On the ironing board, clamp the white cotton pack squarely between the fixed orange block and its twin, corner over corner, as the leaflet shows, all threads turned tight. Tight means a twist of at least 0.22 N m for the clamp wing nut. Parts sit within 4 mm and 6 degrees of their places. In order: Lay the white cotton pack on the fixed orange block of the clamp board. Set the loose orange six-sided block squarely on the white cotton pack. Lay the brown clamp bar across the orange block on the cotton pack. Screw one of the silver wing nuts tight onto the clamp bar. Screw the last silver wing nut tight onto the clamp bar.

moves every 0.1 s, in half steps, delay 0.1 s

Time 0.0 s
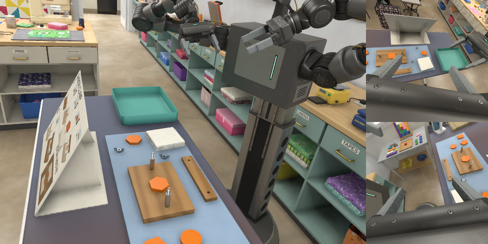C528 R529569509538557427408514463110e462556596 L557549471417555508505493600110e661510425

hold
B505500494
B518500479
B534499461
R486504496 L486504494 B544498449
L480506494 B546498448
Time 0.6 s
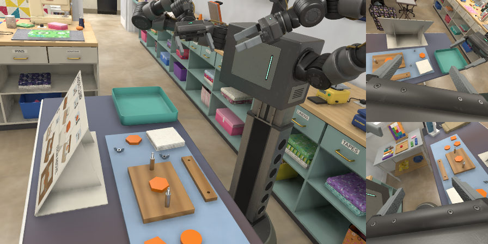C528 R517568510530558424405513472110e458556603 L541548469418554516515493599110e639510413

B537499459
B521499477
hold
R528492507 L530492509
R522494504
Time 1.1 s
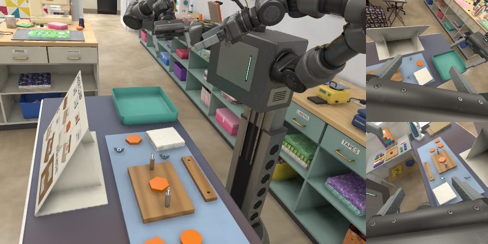C528 R504569511524557422403514480110e454556609 L524549469420555523523493597110e619510405

hold
hold
hold
hold
hold
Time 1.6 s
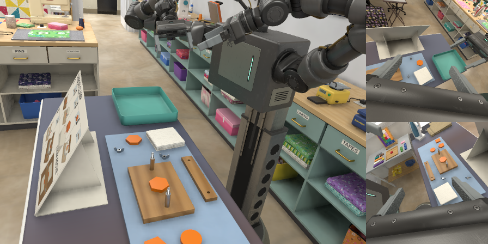C528 R503569510525557422403514480110e454556609 L523549468420555523523493597110e620510405

hold
hold
R494502498502500500460 L492504498500500498460
R494504500506504498460 L490508504498498492460
R500506502512510496460 L490518510496494486460
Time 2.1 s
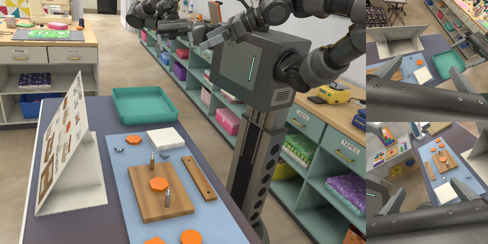C528 R504569511524559423403515481090e454555608 L524550469420556522522493597109e619509405

R502514506526522493460e505446472 L488538518494490478460
R500520506536532489460e513416466 L480564520493486472460
R490522500544542479460e521402468 L472592519493484470460
R478522494545548471460e523414470 L470612517493482470460
R464520483539552461466e519444474 L474626515493482472460
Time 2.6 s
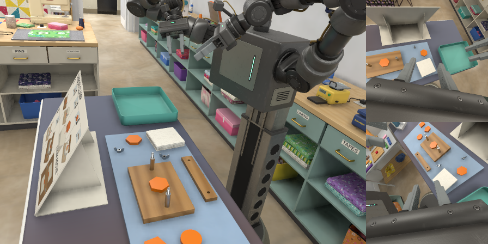C528 R503573511515575436404527510027e456541602 L519564473432572511511495599044e604500414

R457518475529554457500 L478632512493482476463
R453530471519554458500 L484634508494484478500e367518551
R453548473511550462500 L490632506496486480500e375534545
R460574479505544468500 L496632502498486482500e381550537
R470598489501538474500 L502634498500486482500e387566532
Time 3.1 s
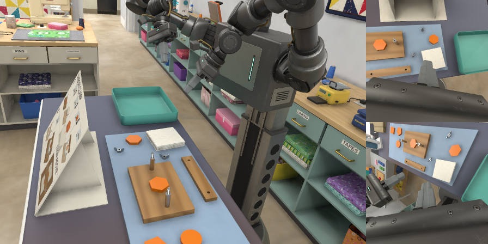C528 R492584505517581444437552557000e455542597 L515601475448586498495499600000e565504430

R476616495498534480500 L504632498500486482500e391580524
R480626500498532482500 L506632498500486482500e400592520
R480630500498532482500 L504630496500486484500e412600514
R482630500496532482500e496618520 L504622496502486486500e428600508
R482630500496532482500e503620524 L504598498502488488500
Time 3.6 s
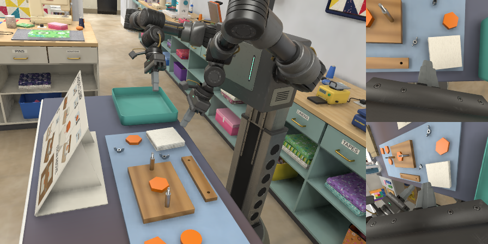C528 R486615504514578439465561571000e452567601 L515633474462592494482500598000e542527434

R482628500494532484500e511616530 L504574498502492490500
R484614502494528486500e517598530 L502544500500496494500
R486596502494524490500e517580532 L504522500
R490568500496518492500e516558522
R492544500496512496500
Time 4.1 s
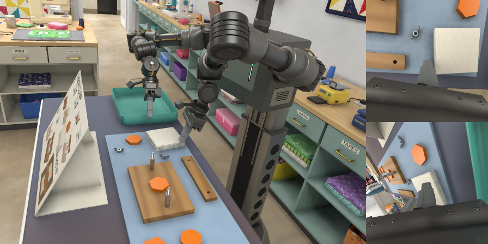C528 R482641504509574434489567574000e455590608 L516644474467594493478500598000e537537434

R496520500
hold
R500498500500500500500 L500500500
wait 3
R504502498 L500502500
R506504498 L502504502
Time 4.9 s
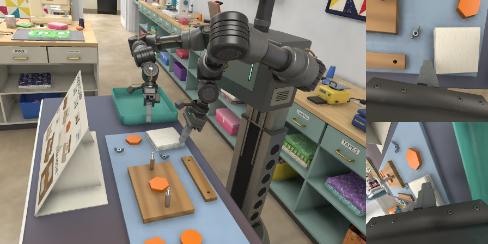C528 R482644504508574433492568573000e456593609 L516644474467594493479500598000e537537434

R508512498 L502510504
R508518500 L502518504
R508526500 L502526504
R506530498 L500530504
R506532496 L498530504
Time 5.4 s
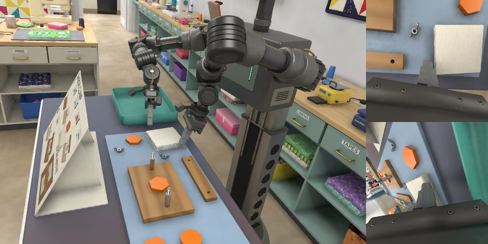C528 R484647504508574433492568573000e457595609 L516648475467594493479500598000e535540435

R506528496 L496526504
R508518494 L494518508
R512510490 L490510510
R516508486 L486506512
R514508484 L486502510
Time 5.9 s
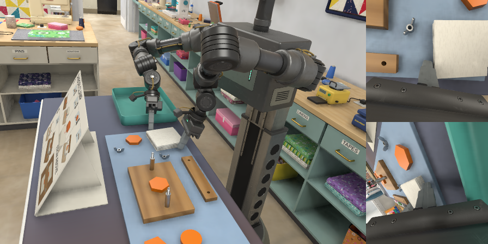C528 R486652503508574434491567574000e457599606 L515653477467594493478500598000e532547437

R512506486 L490500508
L490500508
R510506488496500498500
L490500506502500502500
hold
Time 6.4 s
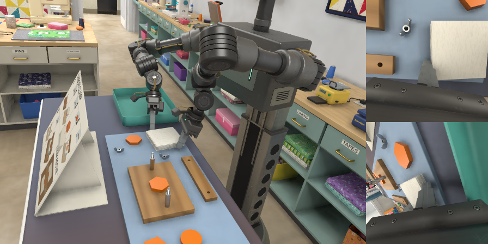C528 R486652502507575434492566575000e457599605 L514654478468594492478501598000e531546438

hold
R510496490 L490490506
R510482490 L490476506
R510456488 L492452506
R512432488 L494432506
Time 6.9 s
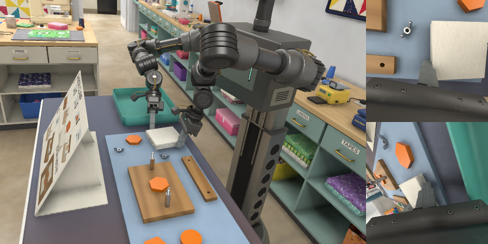C528 R486649501507575434492566574000e456597604 L513650477468594491478501597000e533542438

R512418478 L494420496e536426487
R513418464 L492420480e551426467
R511434440498500498500e481446432 L491434456
R512450418 L491450434504504502500
R512464400498502498500 L490464414504506502500
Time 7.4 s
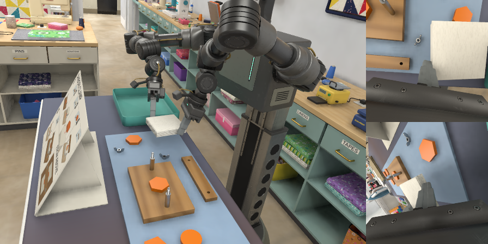C528 R486633493506575434493567574000e452584592 L514633468468594491478502598000e545528429

R512472392 L490472404504506504500
R512476388496502498500 L490476398502506504500
R512476388496502498500 L492478400502506504500e592508418
R512478388496502498500 L490478402e592508428
R512478388498502498500 L490476400502506504500e589510438
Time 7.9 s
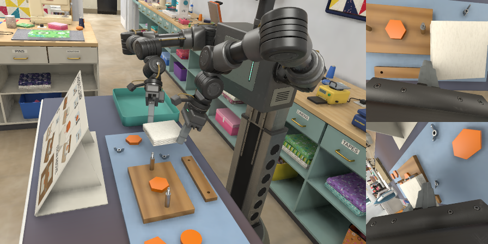C528 R486627470504574433495567574000e453581572 L513628445468594493482501598000e563529410

R514478386498502498500 L490476398e587514446
R514476386498502498500 L490476398502506504500
R514476388496502498500 L490478400502506504500e573532456
R512476390496502498500 L490478402502506504500e565534461
R512490400496502498500 L492492412502506504500e549530471
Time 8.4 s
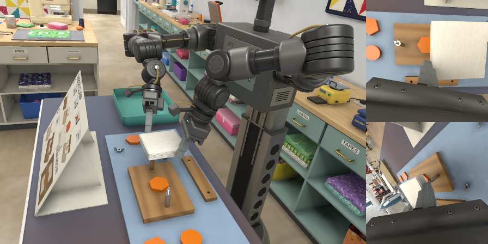C528 R487622442501575433498567575000e463575545 L512623416468594494485501599000e586534395

R512506410496502498500 L492508424
R511532434 L491534448502504502500
R511556454 L491556470502504502500
R511570476 L490570490e494558484
R510570486 L492568502e496562484
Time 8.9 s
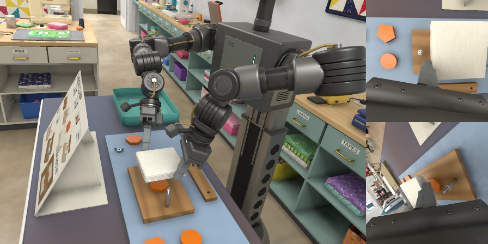C528 R487632428500574433500567574000e470580534 L512633402468595495488501599000e589543391

R512554492498498500500 L494554508
R512536494 L494536510
R512514494 L494514510
hold
hold
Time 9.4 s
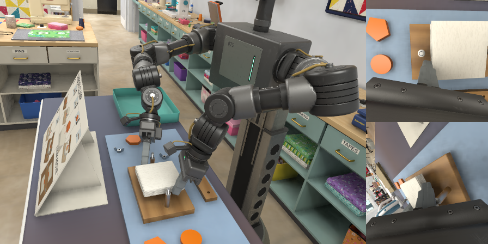C528 R487641428500574433499567574000e471586534 L512641402468594495488501599000e588550390

hold
hold
R512498494 L492500510
R512500494 L492502510
R512506496498500498500 L492506512
R512510496 L494508512
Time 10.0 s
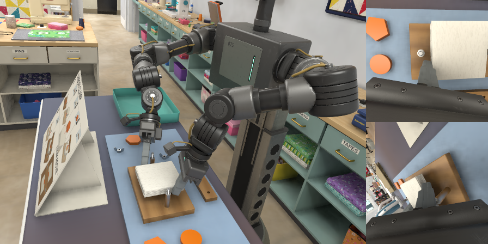C528 R487641428500574433499567574000e471586534 L512642402468594495488501599000e588551390

R514512498 L494510514502504504500
R512510496 L494510512
R512508496 L494508510
R510506494 L494506510502502502500
R508502496 L494502508
